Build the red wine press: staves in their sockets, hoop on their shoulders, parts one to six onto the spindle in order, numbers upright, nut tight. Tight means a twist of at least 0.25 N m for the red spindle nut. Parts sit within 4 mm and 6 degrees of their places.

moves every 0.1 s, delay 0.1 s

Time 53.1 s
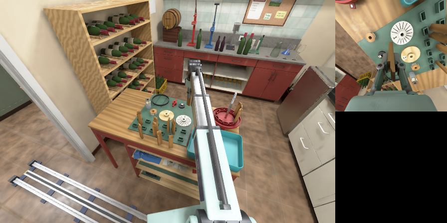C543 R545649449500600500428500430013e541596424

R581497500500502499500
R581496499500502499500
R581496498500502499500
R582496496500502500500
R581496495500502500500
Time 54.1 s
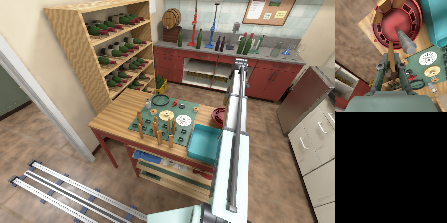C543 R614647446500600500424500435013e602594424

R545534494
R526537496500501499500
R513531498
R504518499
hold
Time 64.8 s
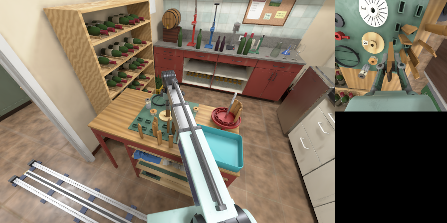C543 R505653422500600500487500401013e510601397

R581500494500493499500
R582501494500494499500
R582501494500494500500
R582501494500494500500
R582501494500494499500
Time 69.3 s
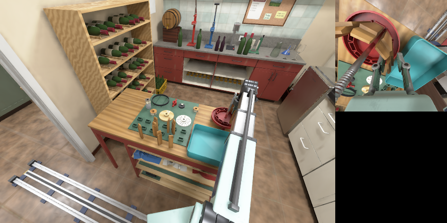C543 R618662414500600501518501402030e607608392

R469458500499505500500
R451474500500508500500
R436489499500510500491
R427498498500511500500
R423502498500512500500
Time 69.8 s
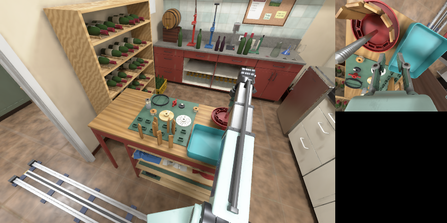C543 R604646414500600500511500401029e594594392

R422503498500512500500
R422504498500512501500
R422504497500512501500
R422504497500512501500
R422503496500512501500
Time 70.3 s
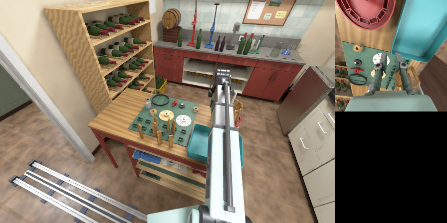C543 R571647413501600500493500400021e566596389

R422503495500512501500
R423503495501512501500
R423503494501512500500
R423504493500512500500
R423504492500513501500
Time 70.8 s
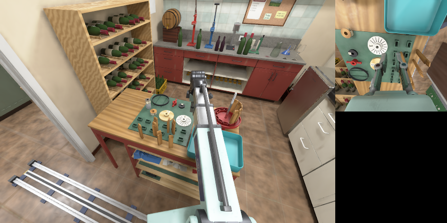C543 R538648411501600500475501403021e538597386

R423504491500513501500
R423503489500512501500
R423503487500512501500
R424505484500512501500
R427507481500512501500
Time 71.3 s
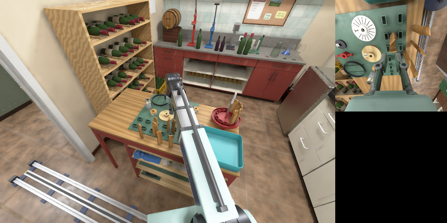C543 R509650407501600500460500408021e510598383

R437515480500510501500
R452526481500508501500
R469532486500506501500
R484531491
R493521496
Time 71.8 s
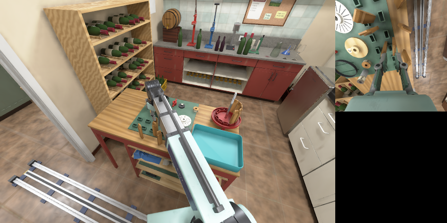C543 R481658399501600500446500416021e490605376

R498512498500500500500
hold
hold
hold
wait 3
R500508501
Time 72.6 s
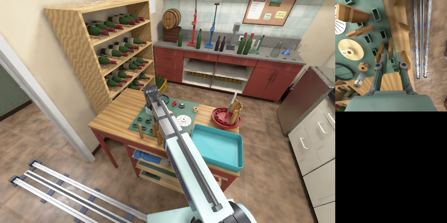C543 R479663398500600500445500417021e488610375

R499517502500499500500
R499531502
R499540501
R499538500
R500531500
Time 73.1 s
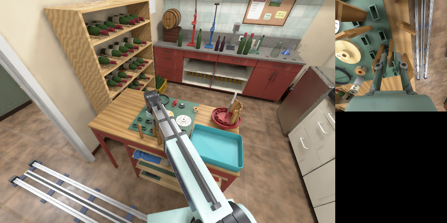C543 R479674398500600500445500416021e488617376

R500520500
R500513500
hold
R500503500
hold
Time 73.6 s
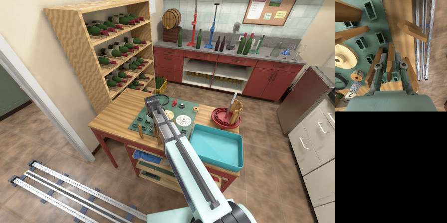C543 R478681398500600500445500416021e488624375

R500500500500500500479
hold
hold
hold
hold
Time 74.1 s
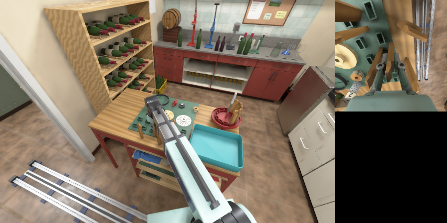C543 R478681398500600500445500416013e488625375

hold
R500493500
R500483500
R502466500
R505452499
R517444496500499500500
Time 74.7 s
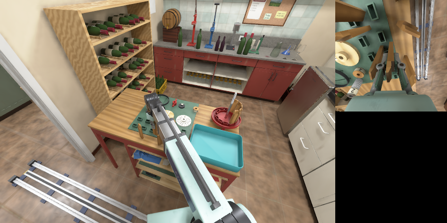C543 R479674398500600500445500416013e488620375

R531446493500498500500
R550459490500497500500
R564474489500497500500
R573487489499496500500
R577494490499496499500
